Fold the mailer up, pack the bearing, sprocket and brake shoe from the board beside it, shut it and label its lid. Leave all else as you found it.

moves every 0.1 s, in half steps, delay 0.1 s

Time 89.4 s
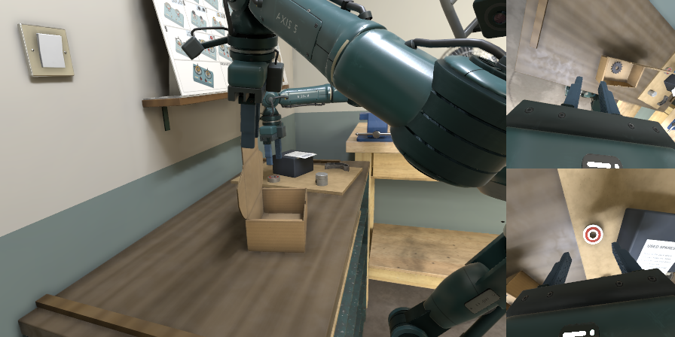C514 R513566532502600500543500590075e587512528 L498520381490596527517475595031e542508316

hold
R498500499
hold
hold
hold
R498526499500500500483
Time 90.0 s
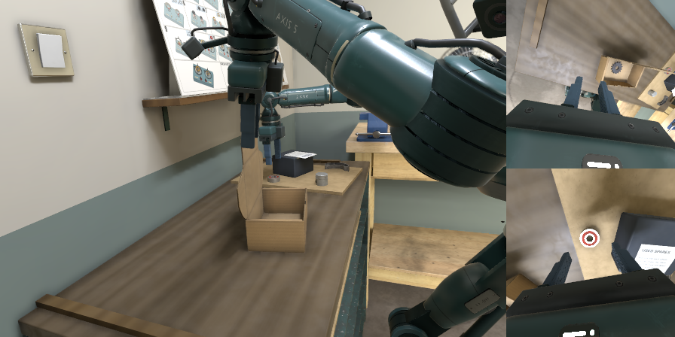C514 R512566533501600500544500590075e587512528 L498520381490596527517475595031e542508316

R497554501500498500500
R499570502
R499566502
R500552500
R501538498
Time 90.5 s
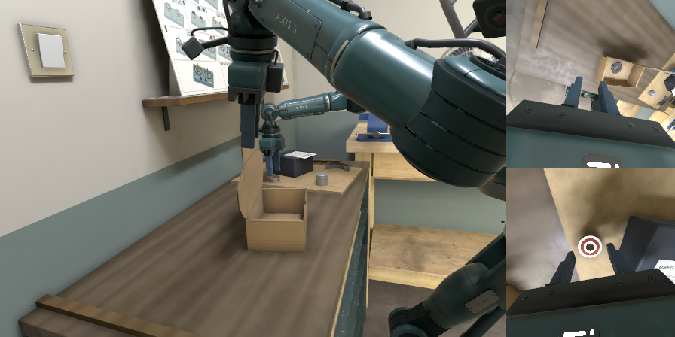C514 R512579533501600500543499590058e586518528 L498520381490596527517475595031e542508316

R501520498
hold
hold
R500500500500500500465
hold
hold
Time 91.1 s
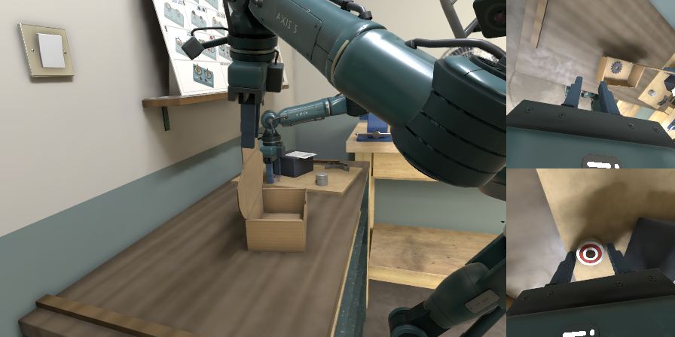C514 R512584533501600500543499590057e586520528 L498520381490596527517475595031e542508316

hold
hold
hold
R501494498
R503464488
R507432473
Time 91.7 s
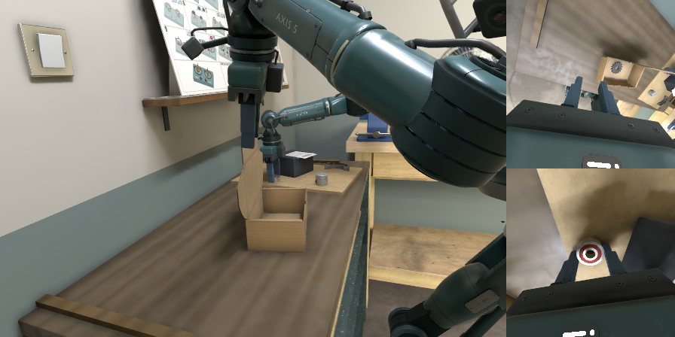C514 R512583533501600500543499590046e586520528 L498520381490596527517475595031e542508316

R513430441499502502500
R520454413
R523470399500502500500e511474504
R523472399
R523470399498502499500
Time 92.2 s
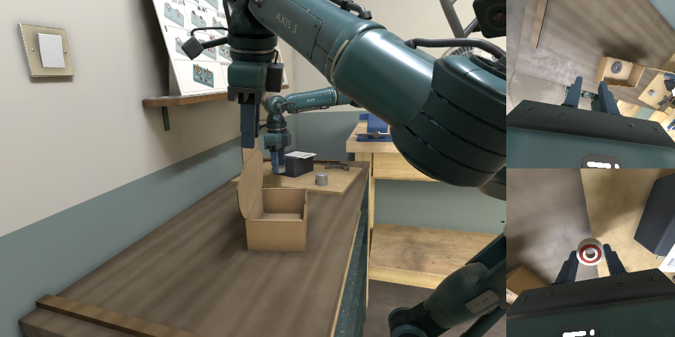C514 R516570514501600501544499590046e590513530 L498520381490596527517475595031e542508316

R523472399498502499500
R523472399
R523470399500502500500
R523472399
R519474398498502499500
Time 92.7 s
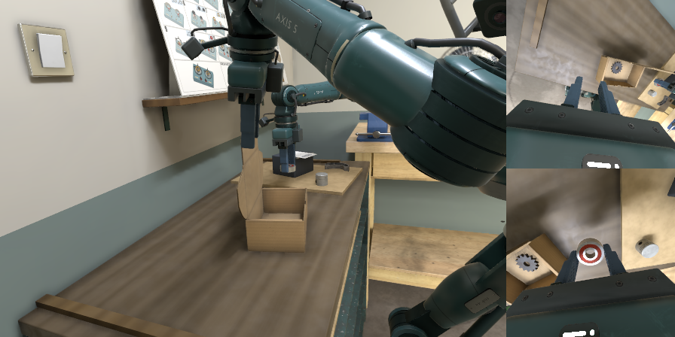C514 R523562488501600501546499589046e587508528 L498520381490596527517475595031e542508316

R511482397498502499500e462480461
R501490395e455482452
R490500395500502500500e448486441
R481504396499504502500
R479506395
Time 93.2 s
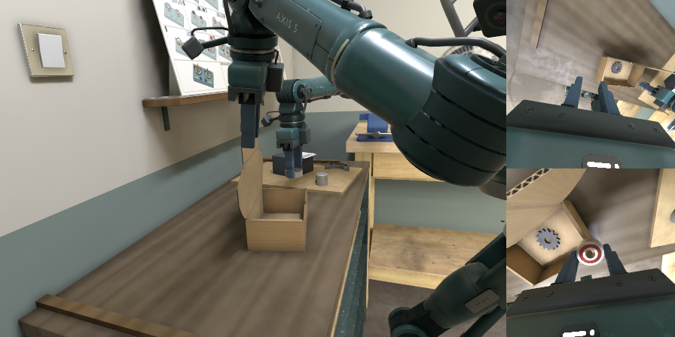C514 R523559460501600500547499588046e576504516 L498520381490596527517475595031e542508316

R479506395
R481508396500502500500
R480510398
R482524405
R485544419499502502500
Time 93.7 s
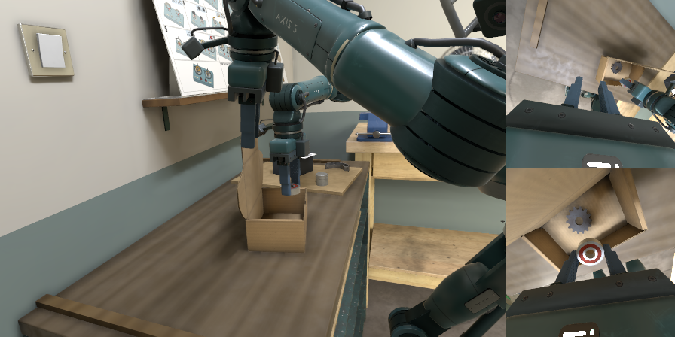C514 R518562433501600500549499587046e563504496 L498520381490596527517475595031e542508316

R492574450
R497590480
R501582498
R502560501e498522499
R502540501
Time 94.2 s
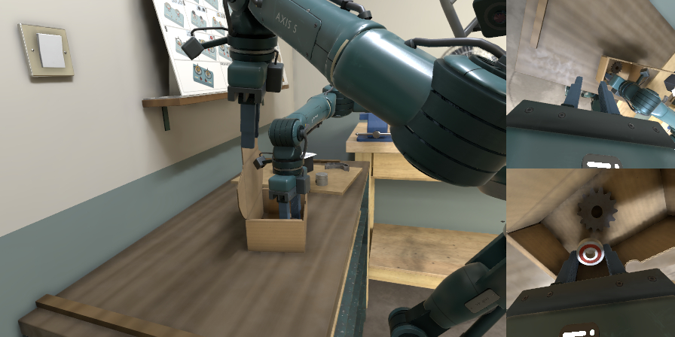C514 R517581424501600500550500587046e558514486 L498520381490596527517475595031e542508316

R500528500
R500516500
hold
hold
R500498500500500500511
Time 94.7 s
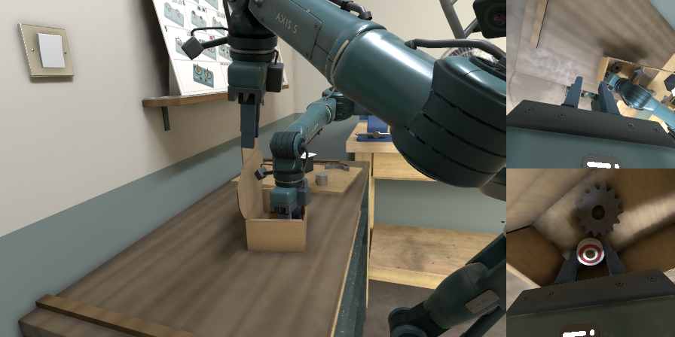C514 R517586424501600500550500587046e558516485 L498520381490596527517475595031e542508316

hold
hold
hold
R499492502
R499454502
R500414504
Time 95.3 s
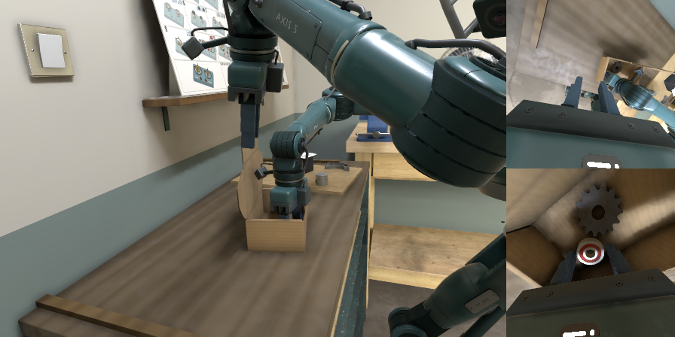C514 R517585424501600500550500587057e558516485 L498520381490596527517475595031e542508316

R507396516
R515406534
R528436565
R540468594
R548490607
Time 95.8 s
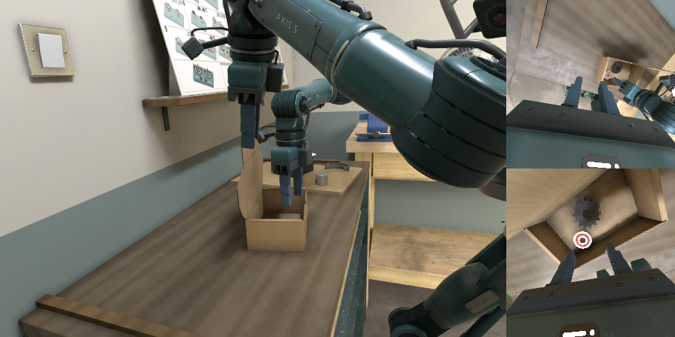C514 R520564431500600500550500587057e562505493 L498520381490596528517474595031e542508316

R548500607499500497500
R547504605e563500592
R547504605
R547502603
R548504605
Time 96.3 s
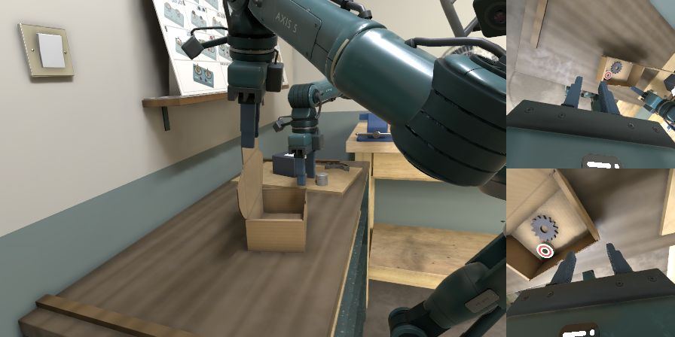C514 R532562459500600499550500587057e578504519 L498520381490596528517474595031e542508316

R547502605
R547502603
R547502603501502498500e590508551
R547502605
R545500604
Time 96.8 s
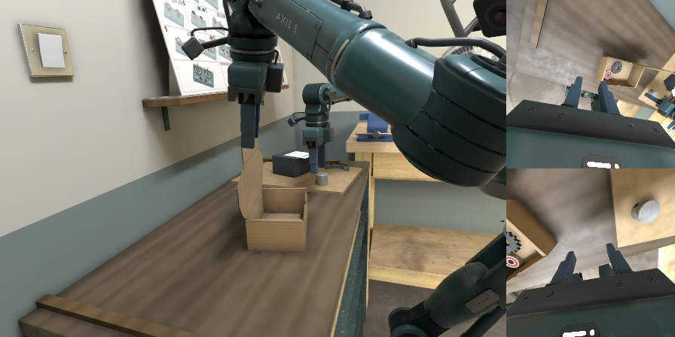C514 R544563486501600499550500586057e601508536 L498520381490596527517474595031e542508316

R546502602
R546502602
R547502605
R547502605
R547502605
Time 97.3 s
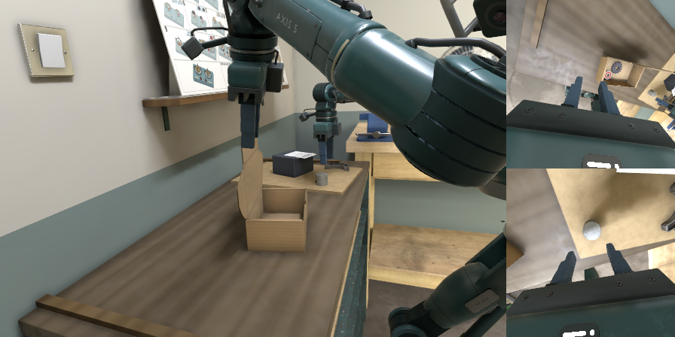C514 R556564513501600499550500586057e625514544 L498520381490596527517474595031e542508316

R546502602
R547502603
R547502605503502499500
R547502605
R545502604
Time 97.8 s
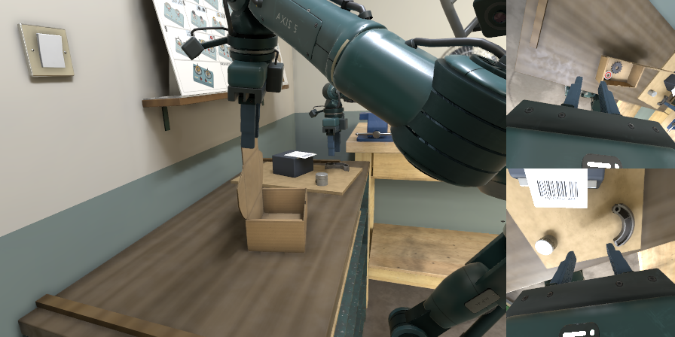C514 R569564540501600499551500586057e643519544 L498520381490596527517474595031e542508316

R543502597
R529502561
R510500523
hold
hold
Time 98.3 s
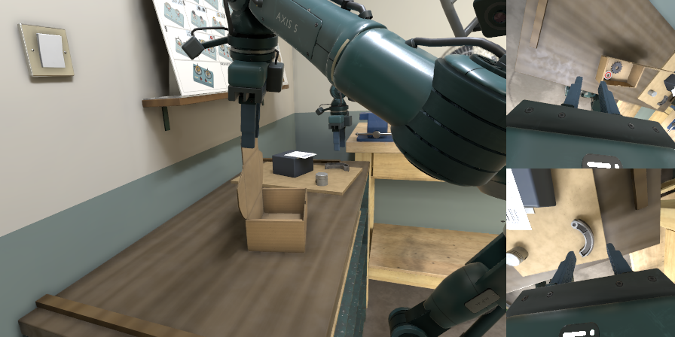C514 R577565559501600500551500586057e650521543 L498520381490596527517475595031e542508316

hold
hold
R501528498500504500486
R503556497500508500500
R505572498500508500500
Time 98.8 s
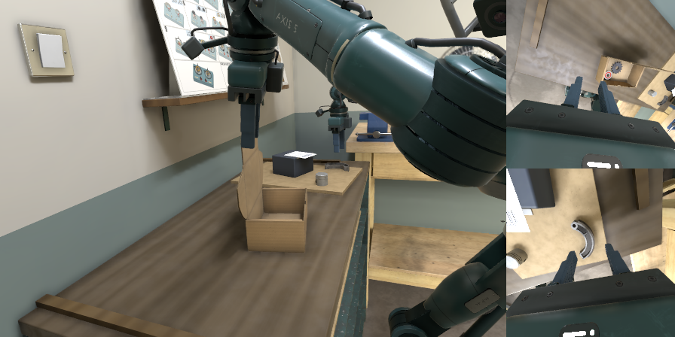C514 R577568559501600500553499585048e650521543 L498520381490596527517475595031e542508316

R503568499
R503554499500502500500
R500540500
R500520500
R500508500
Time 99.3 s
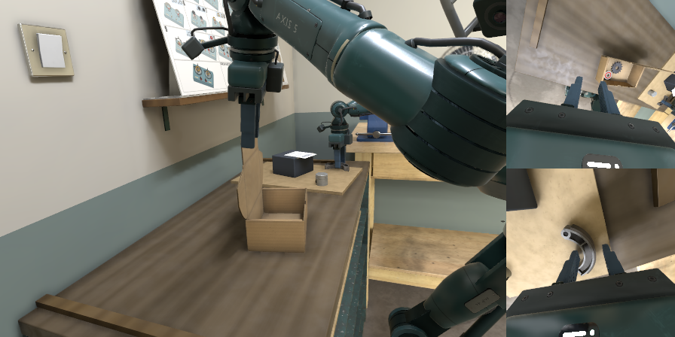C514 R578582559501600500556499583043e650522542 L498520381490596527517475595031e542508316

hold
hold
R500498500500500500466
hold
hold
hold
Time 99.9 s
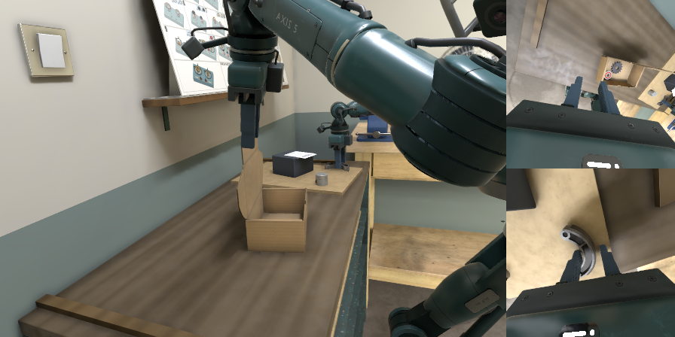C514 R578583559501600500556499583030e650522542 L498520381490596527517475595031e542508316

hold
hold
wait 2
R499482493
R495448481500502500500
R484434455
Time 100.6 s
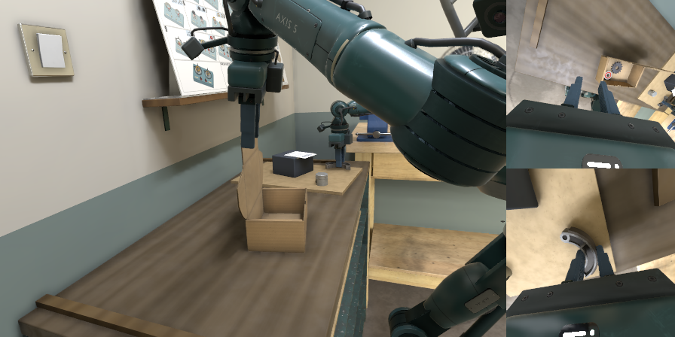C514 R577580558501600500556499583023e651522542 L498520381490596527517475595031e542508316

R475450423500506500500
R469472404500506500500
R470480398500506500500
R470480398499506502500
R469480399497508501500
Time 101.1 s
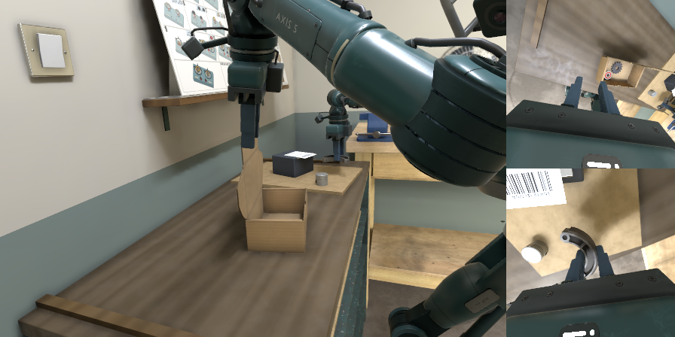C514 R571570536501600501560499580023e646521543 L498520381490596527517475595031e542508316

R469480399498508499500
R469480399500508500500
R469480399499506502500e431480501 Le499500502
R467482399497506501500
R461484403498508499500
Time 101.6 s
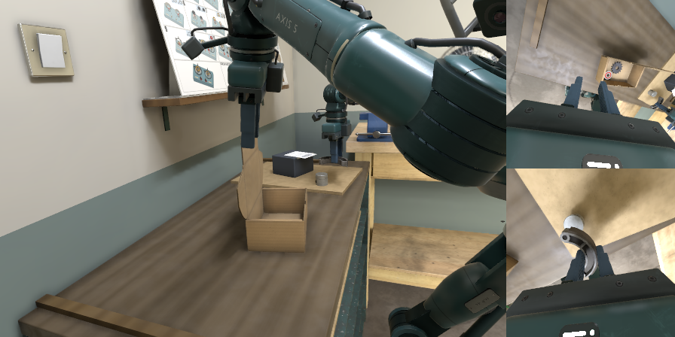C514 R563564510500600500565499576023e631518544 L498520381490596527517475595031e542508316

R451490407500508500500
R440492412499508502500
R434496416499506502500e399480466
R432498417499506502500e402478459
R432498417500506500500
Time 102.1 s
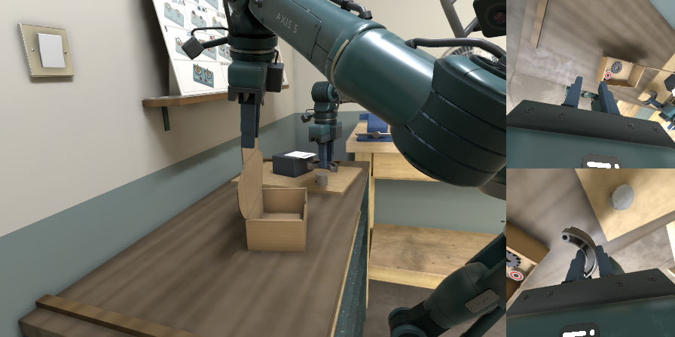C514 R549562487501600500569499572023e606513539 L498520381490596527517475595031e542508316

R432496417500508500500
R431498419499506502500
R431498419499506502500
R433498420499506502500
R435508420499506502500
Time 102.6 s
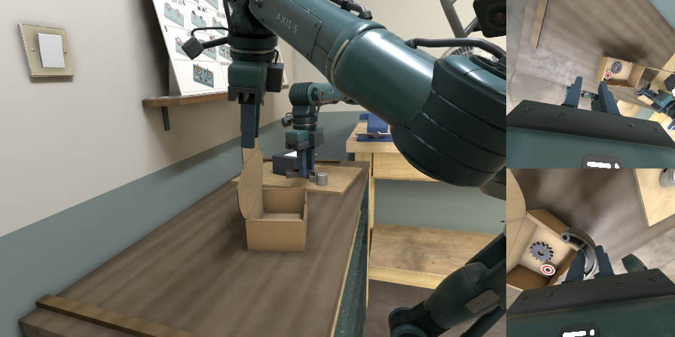C514 R531562465501600500574499568023e582510524 L498520381490596527517475595031e542508316

R439524426499506502500e439504426
R455552445500506500500
R476582473
R494590493499500502500
R501574503
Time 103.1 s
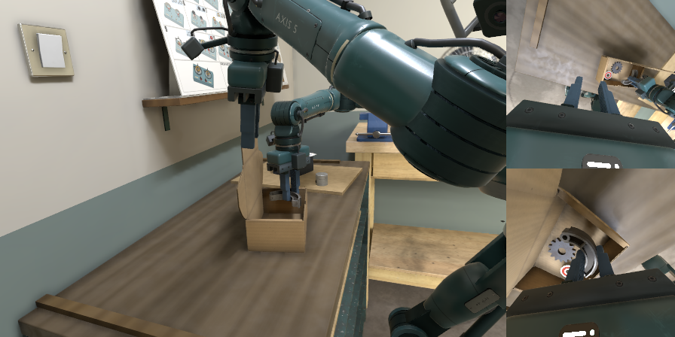C514 R519574451501600500577499564023e568513508 L498520381490596527517475595031e542508316

R502550501
R502536501
R500522500
hold
hold
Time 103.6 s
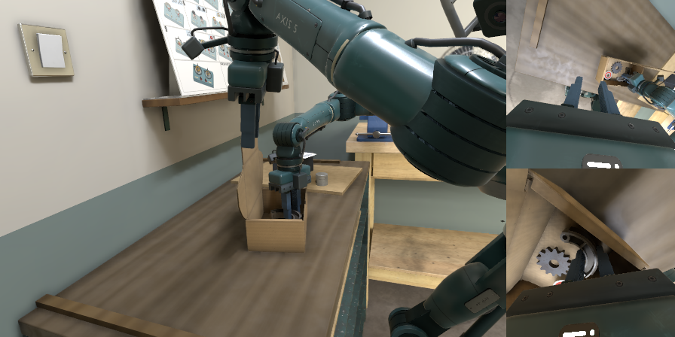C514 R520585451501600499576500565023e568520508 L498520381490596527517475595031e542508316

hold
R502504501502500501511 L500500500500500500469
hold
hold
hold
hold
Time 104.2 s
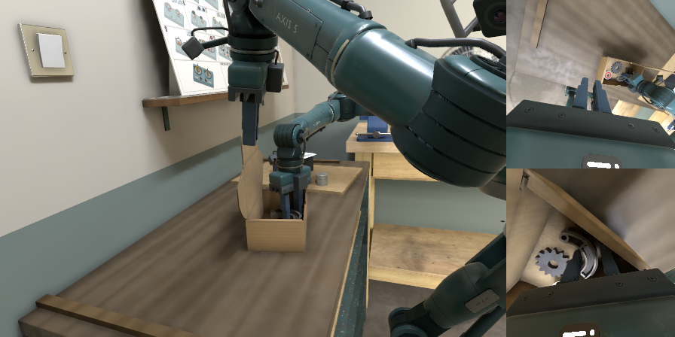C514 R520585451500600500576500564034e568520508 L498520381490596527517475595007e542508316

hold
R497476501
R497436501
R499406502
R501396503 L500500500
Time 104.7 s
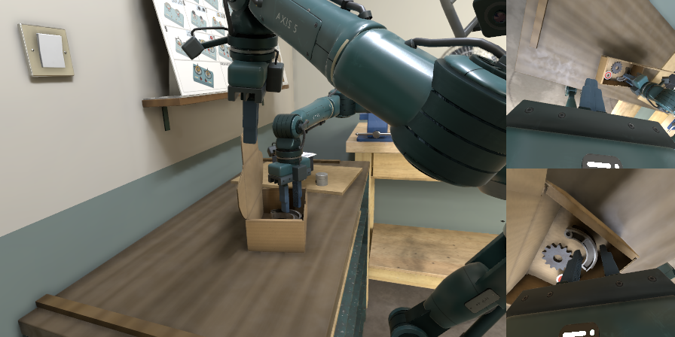C514 R519577451500600500576500565034e568517508 L498520381490596527517475595000e542508316

R501416507501494503500
R499454513507486509500
R500486515510478517500 L499500508
R499498514512474520500 L499498525499498502500
R499500514512472520500e515486517 L498496549
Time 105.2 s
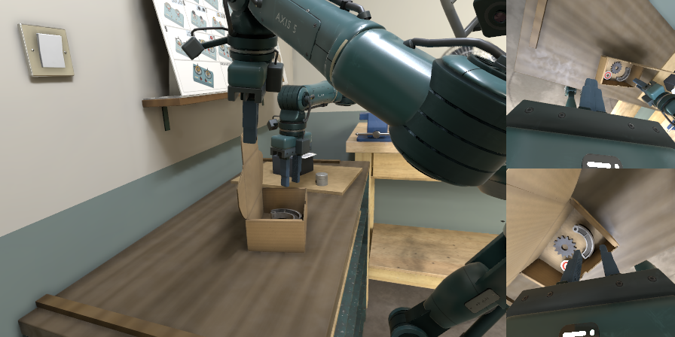C514 R520562454491600505568503573034e570509510 L498520382490596527517475595000e542508316

R498500516512472520500 L496494569500498504500
R500502517512472520500 L493494581
R500502515511472522500 L494492586502500505500
R500502515511472522500 L494492586502498505500
R500504515512472520500 L496492585501498507500
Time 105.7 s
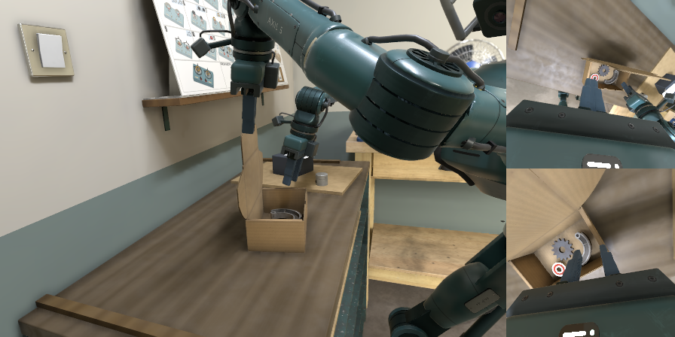C514 R520563458471595510547505588034e575507516 L496518401486595528517475595000e537505329

R501506513512472520500 L496492585e487482566
R500506511512472520500 L495494584500500504500e490480567
R499508513512474520500 L495494584502498505500e495478567
R499512513510476519500 L495492584502498505500
R502534512507482516500 L496492576502498505500
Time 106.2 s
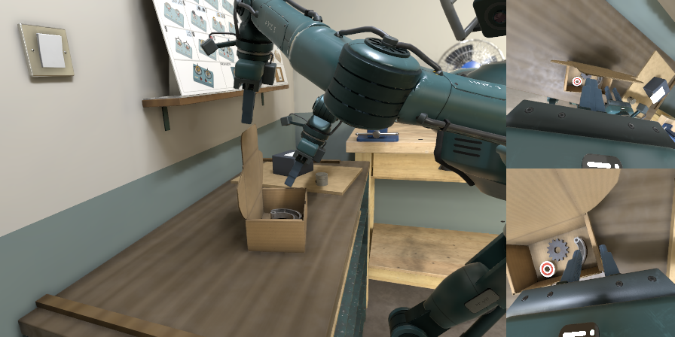C514 R519565461452587510523501597034e580507521 L495517423482594528516475595000e534500346

R503568508503490508500 L496494559
R503572503 L496498537501500503500
R502542501
hold
hold
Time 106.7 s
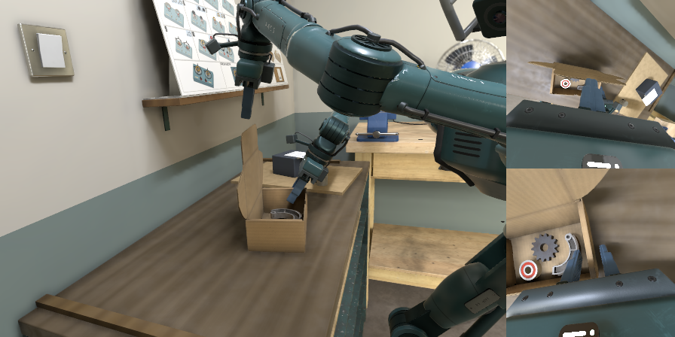C514 R520577463447584509517500599034e581514524 L495516435480594529517475595000e534498358

hold
R500500500500500500473 L498526499
L498550499500498500500
L505552498
L518534498
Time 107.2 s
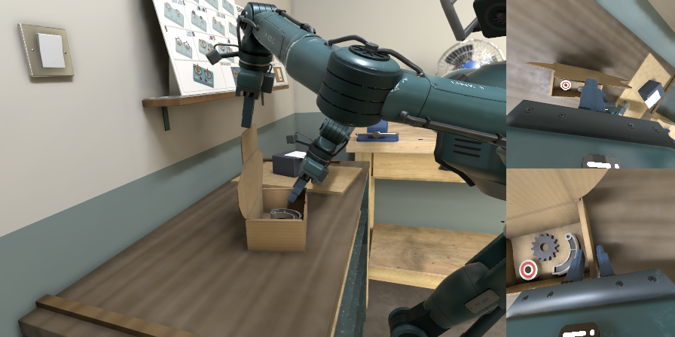C514 R520577463447584509517500599019e581515524 L494522434479594529516474595000e533501356

L525528497
L525534497
L535544494
R499500497500500500497 L545558494
R499500497500500500497 L543584494e495536468
